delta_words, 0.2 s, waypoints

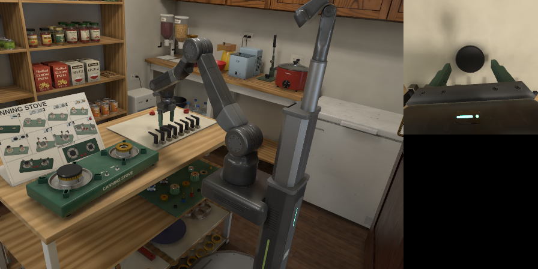R -155 674 1606, 0 100 0, 54 0 84, 88. Base. Camera 732, 3 42 91, 100 -7 0

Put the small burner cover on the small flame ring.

R left 1 near 1 tipaway 0 B500500500
